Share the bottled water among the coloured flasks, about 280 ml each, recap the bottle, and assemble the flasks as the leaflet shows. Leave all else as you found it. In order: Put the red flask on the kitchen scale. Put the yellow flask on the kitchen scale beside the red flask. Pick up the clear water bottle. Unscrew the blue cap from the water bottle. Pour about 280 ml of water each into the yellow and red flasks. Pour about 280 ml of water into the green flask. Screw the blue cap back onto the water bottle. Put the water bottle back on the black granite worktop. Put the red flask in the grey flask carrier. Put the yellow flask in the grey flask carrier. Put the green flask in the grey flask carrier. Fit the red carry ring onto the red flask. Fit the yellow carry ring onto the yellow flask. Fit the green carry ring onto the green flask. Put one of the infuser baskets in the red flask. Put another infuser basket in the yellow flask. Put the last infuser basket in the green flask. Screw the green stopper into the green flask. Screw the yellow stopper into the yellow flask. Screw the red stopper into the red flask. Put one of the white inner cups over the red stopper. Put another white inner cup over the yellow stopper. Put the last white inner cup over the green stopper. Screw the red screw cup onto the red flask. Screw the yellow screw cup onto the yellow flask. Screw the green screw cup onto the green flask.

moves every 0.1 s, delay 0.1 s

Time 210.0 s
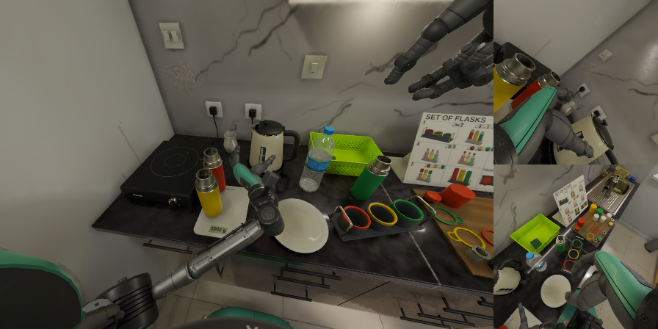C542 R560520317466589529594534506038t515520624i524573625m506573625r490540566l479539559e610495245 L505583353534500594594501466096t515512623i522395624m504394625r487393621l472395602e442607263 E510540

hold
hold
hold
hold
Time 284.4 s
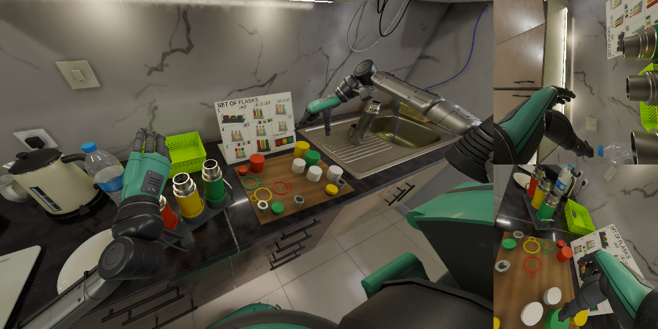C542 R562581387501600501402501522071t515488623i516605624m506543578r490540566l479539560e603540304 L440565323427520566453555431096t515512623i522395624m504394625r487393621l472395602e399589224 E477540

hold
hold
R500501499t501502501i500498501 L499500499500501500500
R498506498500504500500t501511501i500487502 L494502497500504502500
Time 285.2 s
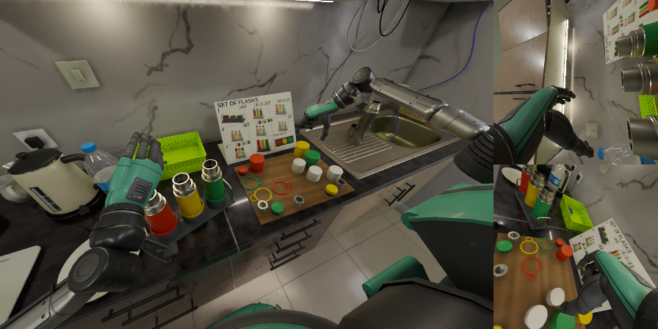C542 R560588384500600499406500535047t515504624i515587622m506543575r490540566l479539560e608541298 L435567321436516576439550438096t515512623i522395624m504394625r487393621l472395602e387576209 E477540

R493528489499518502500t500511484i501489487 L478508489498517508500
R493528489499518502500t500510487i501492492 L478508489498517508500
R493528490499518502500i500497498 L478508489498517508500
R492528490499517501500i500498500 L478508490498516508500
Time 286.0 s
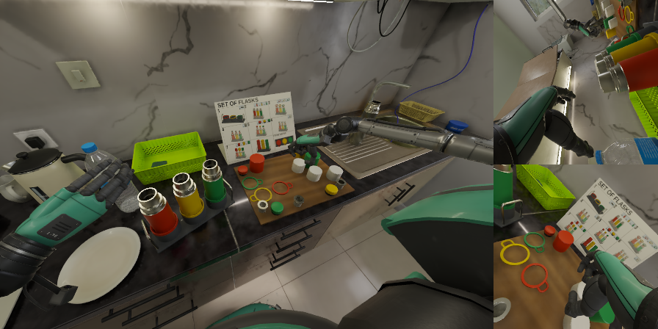C542 R554612375495600497436499577022t516520606i517572607m506544574r490540566l479539559e614541290 L418573312477510597408529475096t515512623i522395624m504394625r487393621l472395602e379540187 E477540

R492527490499517502500t500499500i499502501m500500501r500500501l500500501 L479507490498517507500
R492528489498518502500 L479508490498518507500
R492527490498518502500t500498501 L479509490498518508500
R493524492499516501500i500501500 L479509490498517508500
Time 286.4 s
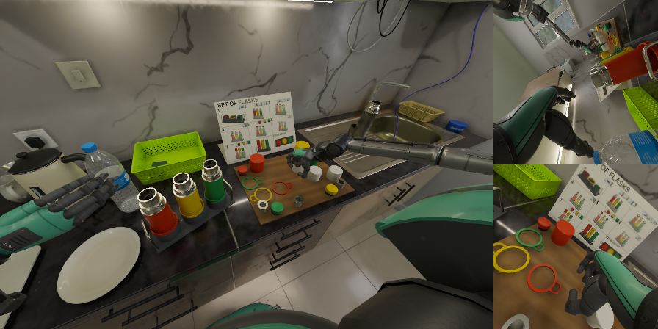C542 R550623371492600496458500591022t516521606i517573607m506543574r490540566l478539560e614542290 L410577308501512599402518499096t515512623i522395624m504394625r487393621l472395602e379536186 E477540

R495518493500512501500 L479507491498517508500
R497511496500507501500 L479507491498517508500
R499504498500503500500 L479507491498517508500
L481506492498516507500
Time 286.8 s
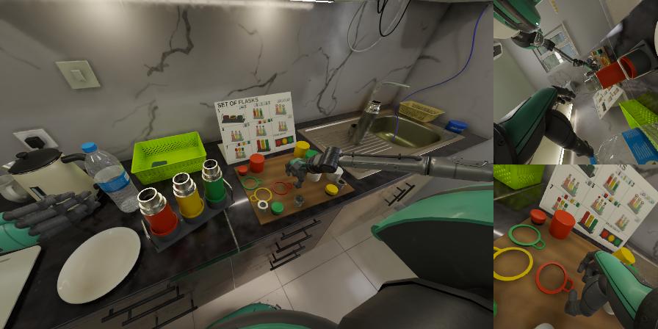C542 R548630368490599497472500596023t516520607i517573607m506543574r490540566l478539560e613544291 L401580304523516596403506523096t515512623i522395624m504394625r487393621l472395602e379542189 E477540

L485506494498513505500
L491503496499508503500
hold
L501499500500501500500
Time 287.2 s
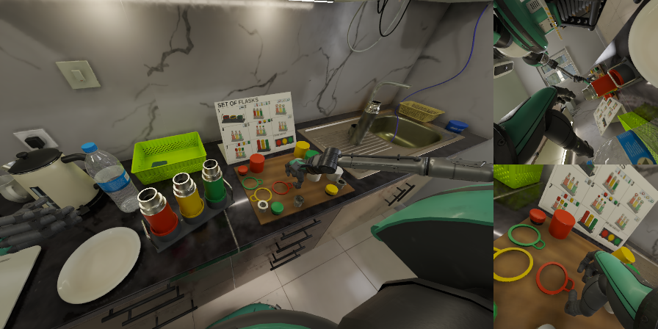C542 R548630368490599497472500596023t516520607i517573607m506543574r490540566l478539560e613544291 L396583301537521591407500538096t515512623i522395624m504394625r487393621l472395602e379548192 E477540

hold
hold
L500500500
R500500501
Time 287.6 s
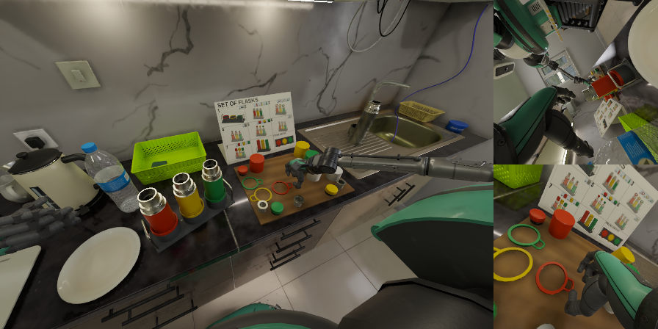C542 R548630368490599497472500596023t516520607i517573607m506543574r490540566l478539560e613544291 L396582301537521590407500538096t515512623i522395624m504394625r487393621l472395602e378548192 E477540

R501501501
hold
hold
hold
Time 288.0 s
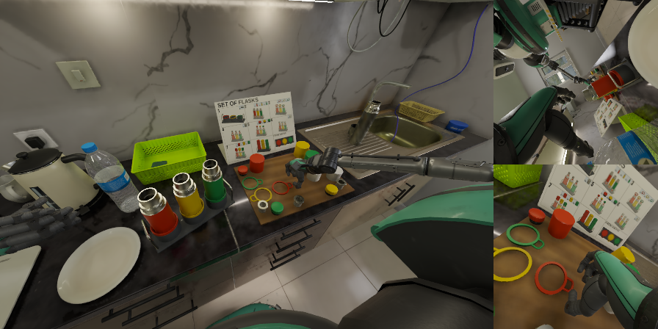C542 R549630369490599497472500596023t516520607i517573607m506543574r490540566l478539560e613544291 L396583301537521590407500538096t515512623i522395624m504394625r487393621l472395602e378548192 E477540

hold
hold
hold
hold
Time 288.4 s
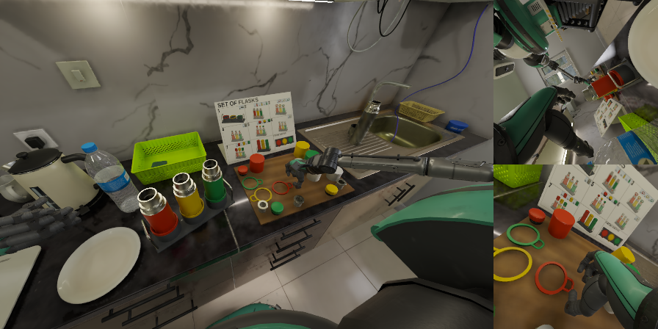C542 R549630368490599497472500596023t516520607i517573607m506543574r490540566l478539560e613544291 L396583301537521590407500538096t515512623i522395624m504394625r487393621l472395602e379548192 E477540

hold
hold
hold
hold
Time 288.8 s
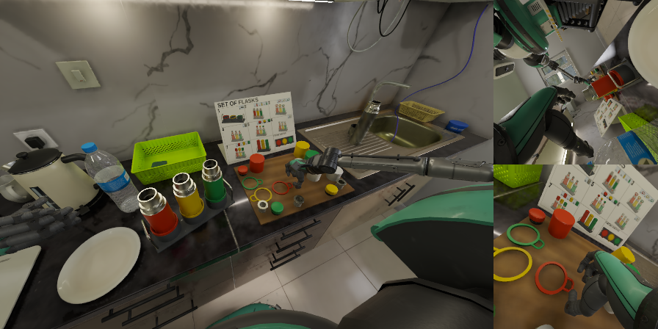C542 R549630368490599497472500596023t516520607i517573607m506543574r490540566l478539560e613544291 L396583301537521590407500538096t515512623i522395624m504394625r487393621l472395602e379548192 E477540

hold
hold
hold
hold
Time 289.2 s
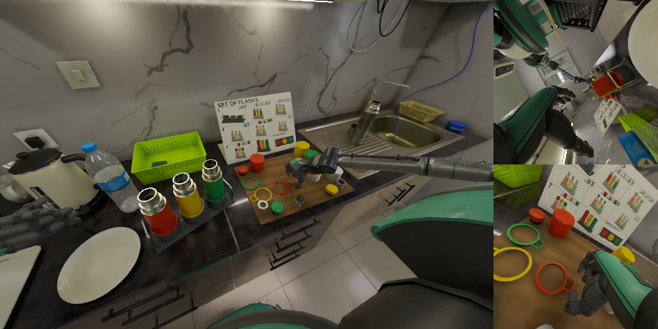C542 R549630368490599497472500596023t516520607i517573607m506543574r490540566l478539560e613544291 L396583301537521590407500538096t515512623i522395624m504394625r487393621l472395602e379548192 E477540

hold
hold
hold
hold
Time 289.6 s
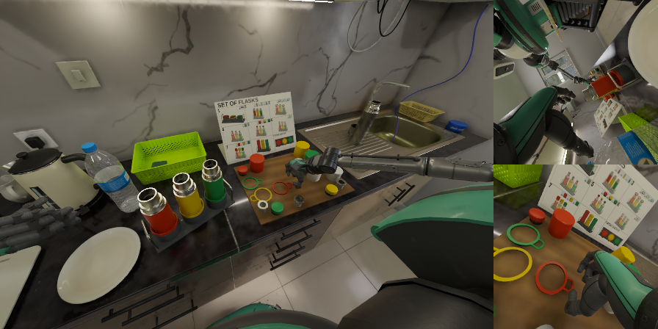C542 R549630368490599497472500596023t516520607i517573607m506543574r490540566l478539560e613544291 L396583301537521590407500538096t515512623i522395624m504394625r487393621l472395602e379548192 E477540

hold
hold
R500503500500498500500
R500508501500496500500
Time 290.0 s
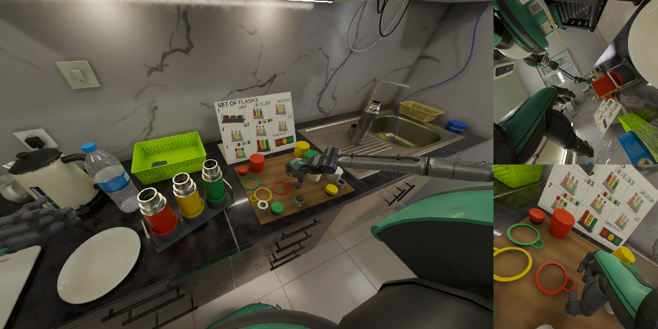C542 R549630369490599497472500596023t516520607i517573607m506543574r490540566l478539560e613544291 L396583301537521590407500538096t515512623i522395624m504394625r487393621l472395602e379548192 E477540

R500513501499496500500
R499516500
R499515499500499500500
R499511499
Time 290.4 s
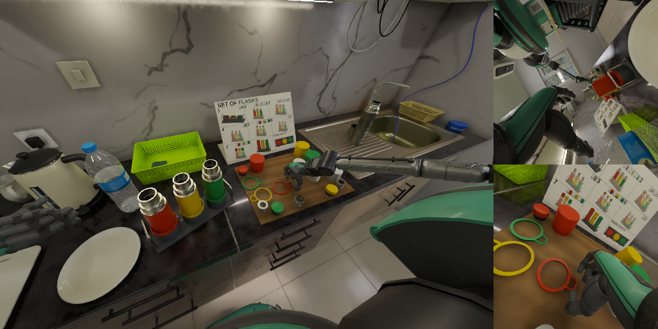C542 R548636368490599496467501595023t516520607i517573607m506543574r490540566l478539560e611547293 L396583301537521590407500538096t515512623i522395624m504394625r487393621l472395602e378548192 E477540

R499506500
R500502500
hold
hold
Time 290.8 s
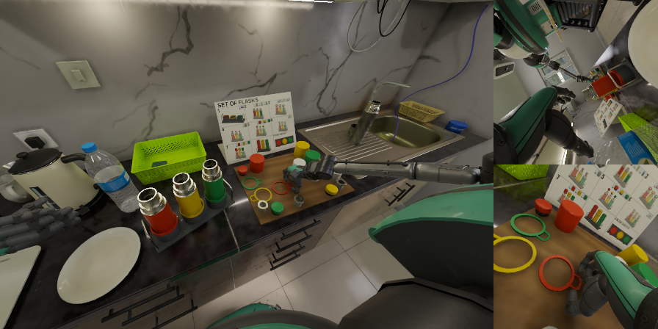C542 R548639368490599496467500594023t516520607i517573607m506543574r490540566l478539560e611547294 L396583301537521590407500538096t515512623i522395624m504394625r487393621l472395602e379548192 E477540

hold
R500500500t500501500i500499500
R500501500t501507500i501494501
Rt501512500i501488501
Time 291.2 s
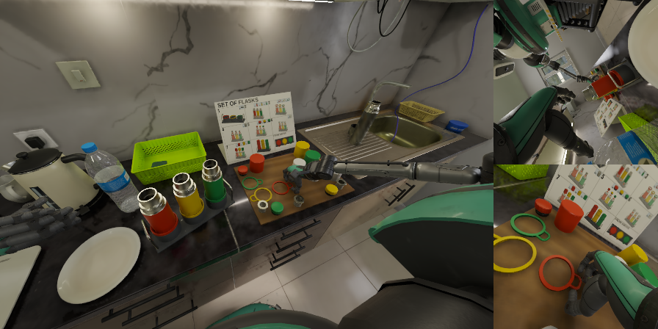C542 R548639368490599496467500594022t517521607i517573607m506543574r490540566l478539560e611547294 L396583301537521590407500538096t515512623i522395624m504394625r487393621l472395602e379548192 E477540

Rt501511500i501489500
Rt500505500i500497499
Rt500498498r500500499l500500499
R500498500t500500497i501495496m500500497r500500497l501500498
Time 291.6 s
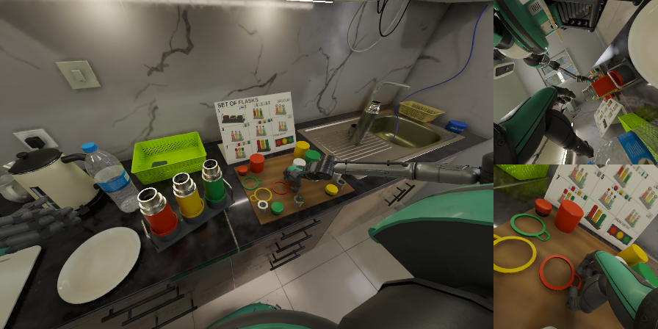C542 R548639369490599496467500594013t517527608i517567609m506543574r490540566l478539560e611547294 L396583301537521591407500538096t515512623i522395624m504394625r487393621l472395602e379548192 E477540

R500494500t500502497i501493496l501500497
R497491497500501500500t500503498i501495498m500500497r500500497
R492489492500503500500t500506498i501494498m500500497r500500497l501500497
R481483484500506500500i501493498m500500497r500500497
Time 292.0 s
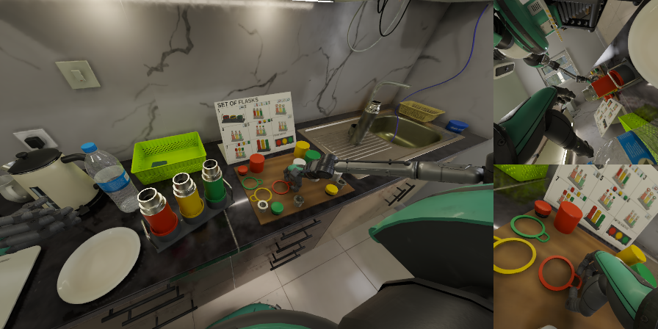C542 R547636367490599496468500595014t518525607i517566608m506543571r490540563l479539557e612546293 L396583301537521590407500538096t515512623i522395624m504394625r487393621l472395602e378548192 E477540

R471478475500509500500m500500497r500500497l500500498
R466476470500511500500m500500497r500500497l500500498
R464477468500512500500
R462477467500513500500m500500497r500501497l500501498e492505511
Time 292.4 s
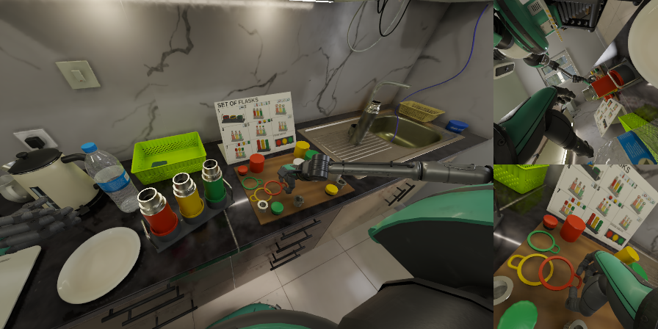C542 R535627357490599498482500598014t518526607i517566608m506544567r490540560l479539554e612546293 L396583301537521590407500538096t515512623i522395624m504394625r487393621l472395602e379548192 E477540

R462478467500513500500e487506517
R462478468500512500500m500500497l500501498
R463478468499512500500
R463478467499512500500m500501498r500501499l500501499
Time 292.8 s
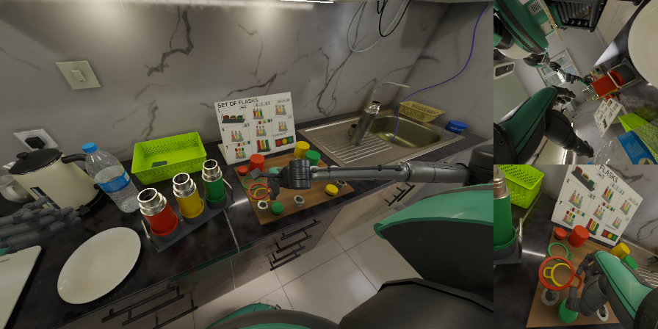C542 R519618343489599501500499600014t518526607i517566608m506544564r490541557l478541552e604550301 L396583301537521591407500538096t515512623i522395624m504394625r487393621l472395602e378548192 E477540

R462478467499512500500
R462478467499512500500
R462478467499513499500r499501499e445518532
R462478467499513499500e437515530
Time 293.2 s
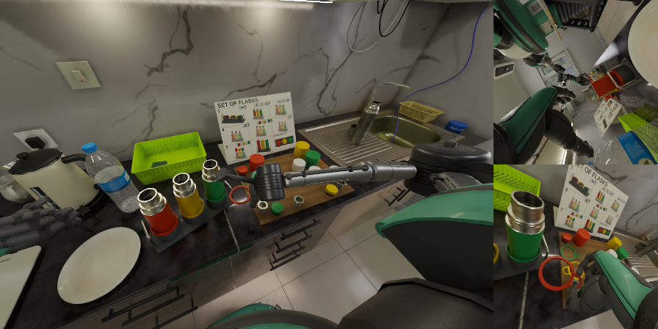C542 R503608329489599502519500598015t518526607i517566608m506545563r490542557l478541551e586558313 L396583301537521590407500538096t515512623i522395624m504394625r487393621l472395602e378548192 E477540

R461478467499512500500e432496529
R463479469499511500500e433462530
R467480472500510499500e433445523
R467480472499511499500e434445512
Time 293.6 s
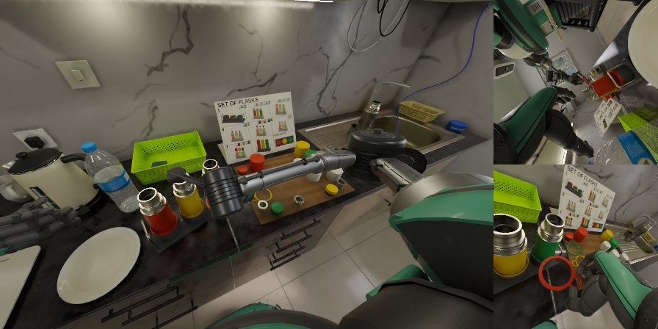C542 R488598316489599504536500593015t518526607i517566608m506545563r490542556l478541551e558547325 L396582301537521591407500538096t515512623i522395624m504394625r487393621l472395602e379548192 E477540

R464479470499512499500e432449501
R460478472499513499500e434456492
R456477478499513500500e442465486
R454479489499511500500e450466480 Le500501500
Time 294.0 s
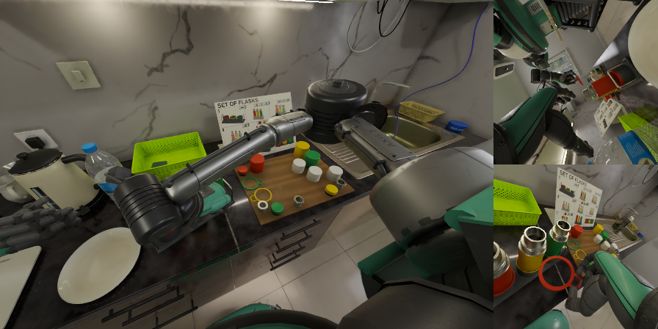C542 R472590304491599506552499585015t518526607i517566608m506545563r490542556l478541551e530529322 L396583301537521591407500538096t515512623i522395624m504394625r487393621l472395602e379548192 E477540

R452481503499510500500e458465477
R453486514499509501500e465480479
R455492521500507501500e470497483
R466502519500505501500e477510489
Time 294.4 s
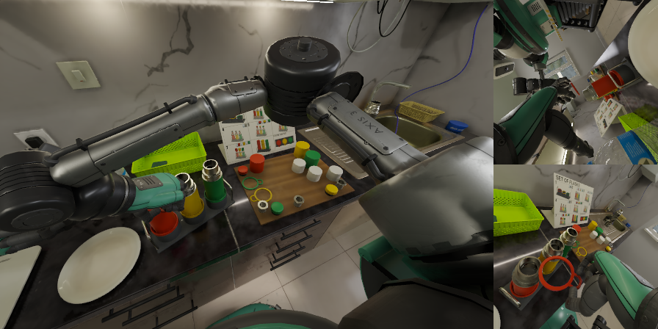C542 R452582306492599507564500577015t518526607i517566608m506545563r490542556l478541551e514520313 L396583301537521591407500538096t515512623i522395624m504394625r487393621l472395602e379548192 E477540

R480510512500503501500e487517496
R492512505e495517501
R499506502e499509501
Re500502501
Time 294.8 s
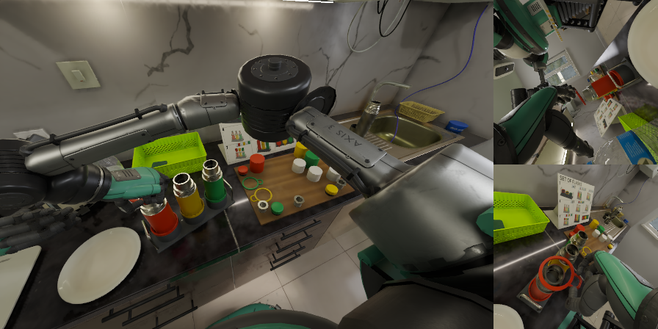C542 R444586310492599507567500574015t518526607i517566608m506545563r490542556l478541551e510525312 L396583301537521590407500538096t515512623i522395624m504394625r487393621l472395602e379548192 E477540

R501500500
hold
hold
hold
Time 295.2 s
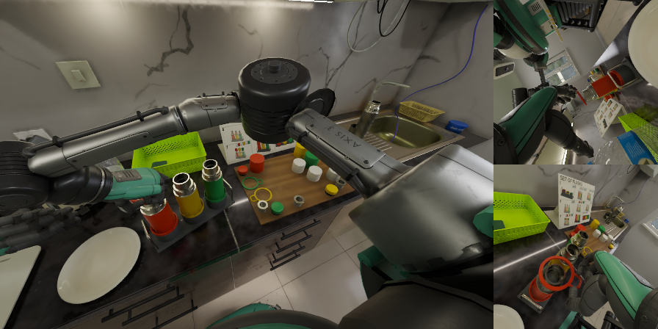C542 R444586311492599507567500574015t518526607i517566608m506545563r490542556l478541551e510525312 L396583301537521590407500538096t515512623i522395624m504394625r487393621l472395602e379548192 E477540

hold
hold
hold
hold
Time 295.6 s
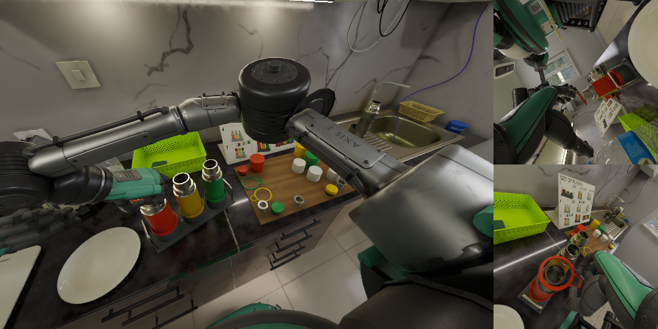C542 R444586311492599507567500574015t518526607i517566608m506545563r490542556l478541551e510525312 L396583301537521590407500538096t515512623i522395624m504394625r487393621l472395602e379548192 E477540

hold
hold
hold
hold
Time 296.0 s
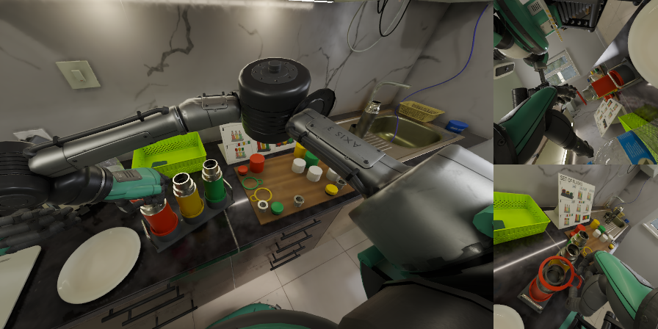C542 R444586311492599507567500574015t518526607i517566608m506545563r490542556l478541551e510525312 L396583301537521590407500538096t515512623i522395624m504394625r487393621l472395602e379548192 E477540

hold
hold
hold
hold
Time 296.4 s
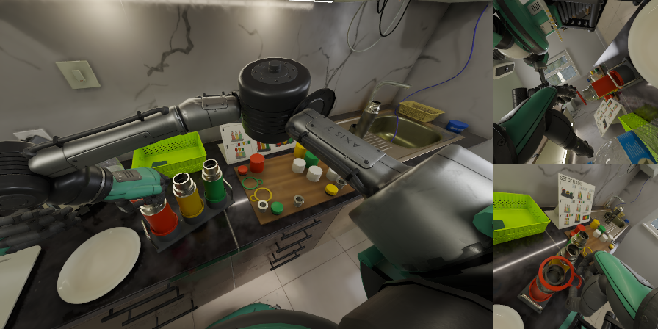C542 R444586311492599507567500574015t518526607i517566608m506545563r490542556l478541551e510525312 L396583301537521590407500538096t515512623i522395624m504394625r487393621l472395602e379548192 E477540

hold
Rt498505497r500501500
hold
hold
